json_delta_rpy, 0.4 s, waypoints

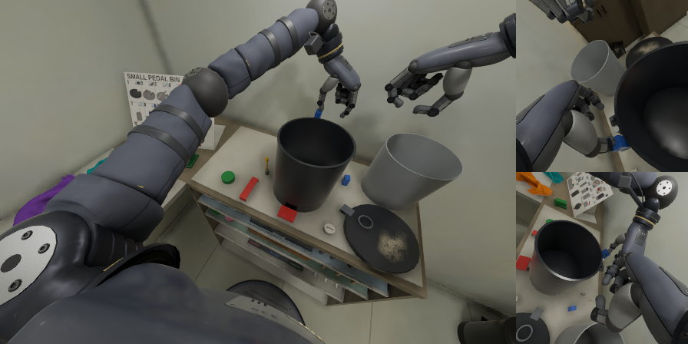R 533 -113 353, 0 0 -100, 38 92 0, 9, tips 17 30 106, 18 64 108, 7 44 74, -10 40 66, -21 39 59. L 626 19 270, 1 3 -100, 2 100 3, 31, tips 12 -14 124, 15 -77 125, 7 -43 74, -10 -40 66, -21 -39 59. Base. Camera 116 31 547, 58 26 -77, 41 -91 0

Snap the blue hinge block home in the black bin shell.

{"right": {"position": {"x": 3.5, "y": 0.4, "z": -0.9}, "rotation": {"roll": 0.0, "pitch": 0.2, "yaw": 0.0}, "thumb": {"thumb_x": 0.1, "thumb_y": 0.1, "thumb_z": -0.1}, "index": {"index_x": -0.1, "index_y": -0.1, "index_z": -0.1}, "middle": {"middle_x": 0.0, "middle_y": -0.1, "middle_z": -0.6}, "ring": {"ring_x": 0.0, "ring_y": 0.0, "ring_z": -0.1}, "little": {"little_x": 0.2, "little_y": 0.0, "little_z": 0.1}}, "left": {"position": {"x": 3.5, "y": 3.8, "z": 21.6}, "rotation": {"roll": -1.5, "pitch": 0.7, "yaw": 0.0}, "grip": 0.27, "thumb": {"thumb_x": 3.7, "thumb_y": -4.1, "thumb_z": 0.9}, "index": {"index_x": 0.0, "index_y": -0.1, "index_z": 0.0}, "middle": {"middle_x": 0.0, "middle_y": 0.0, "middle_z": 0.1}, "ring": {"ring_x": -0.1, "ring_y": -0.6, "ring_z": -0.9}, "little": {"little_x": -0.4, "little_y": 0.1, "little_z": -0.5}}, "base": {"forward": -0.1, "left": 0.0, "turn_left": 0.0}}
